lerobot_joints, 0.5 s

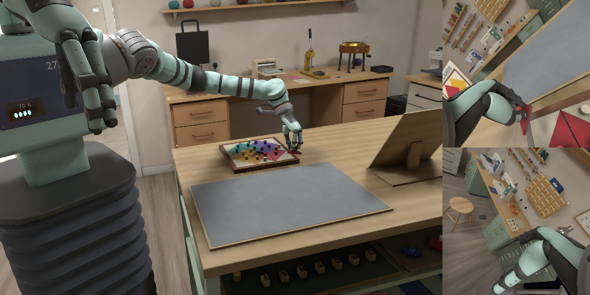R joints 122 48 -92 95 -116 86 -131, 503 -43 442, -1 0 -100, 100 0 -1, 81, tips 13 -10 103, 18 89 104, 3 90 105. L joints -35 57 35 68 122 -71 -48, 158 701 68, 0 1 -100, -99 11 0, 4, tips 13 -30 104, 20 -45 105, 5 -47 105. Torso joints 368. Base. Camera 829 -135 522, -73 57 -39, 64 77 -6
{"right_j1.pos": 121.9, "right_j2.pos": 47.9, "right_j3.pos": -92.0, "right_j4.pos": 94.6, "right_j5.pos": -116.0, "right_j6.pos": 86.4, "right_j7.pos": -131.3, "right_grip.pos": 100, "right_thumb_x.pos": 12.6, "right_thumb_y.pos": -10.3, "right_thumb_z.pos": 103.3, "right_index_x.pos": 17.8, "right_index_y.pos": 89.0, "right_index_z.pos": 104.3, "right_middle_x.pos": 3.4, "right_middle_y.pos": 89.6, "right_middle_z.pos": 105.3, "left_j1.pos": -34.8, "left_j2.pos": 57.2, "left_j3.pos": 35.5, "left_j4.pos": 68.2, "left_j5.pos": 122.4, "left_j6.pos": -70.6, "left_j7.pos": -47.7, "left_grip.pos": 5, "left_thumb_x.pos": 12.9, "left_thumb_y.pos": -29.5, "left_thumb_z.pos": 104.4, "left_index_x.pos": 19.9, "left_index_y.pos": -45.0, "left_index_z.pos": 105.3, "left_middle_x.pos": 5.3, "left_middle_y.pos": -47.1, "left_middle_z.pos": 105.3, "t1.pos": 367.5, "forward.pos": 0.0, "left.pos": 0.0, "turn_left.pos": 0.0}

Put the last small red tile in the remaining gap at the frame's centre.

{"right_j1.pos": 121.9, "right_j2.pos": 47.9, "right_j3.pos": -92.0, "right_j4.pos": 94.6, "right_j5.pos": -116.0, "right_j6.pos": 86.4, "right_j7.pos": -131.3, "right_grip.pos": 100, "right_thumb_x.pos": 12.6, "right_thumb_y.pos": -10.3, "right_thumb_z.pos": 103.3, "right_index_x.pos": 17.8, "right_index_y.pos": 89.0, "right_index_z.pos": 104.3, "right_middle_x.pos": 3.4, "right_middle_y.pos": 89.6, "right_middle_z.pos": 105.3, "left_j1.pos": -27.6, "left_j2.pos": 61.7, "left_j3.pos": 33.1, "left_j4.pos": 50.4, "left_j5.pos": 141.0, "left_j6.pos": -110.7, "left_j7.pos": -76.1, "left_grip.pos": 0, "left_thumb_x.pos": 13.0, "left_thumb_y.pos": -34.4, "left_thumb_z.pos": 103.2, "left_index_x.pos": 19.6, "left_index_y.pos": -42.0, "left_index_z.pos": 104.3, "left_middle_x.pos": 5.2, "left_middle_y.pos": -44.6, "left_middle_z.pos": 104.2, "t1.pos": 367.5, "forward.pos": 0.0, "left.pos": 0.0, "turn_left.pos": 0.0}
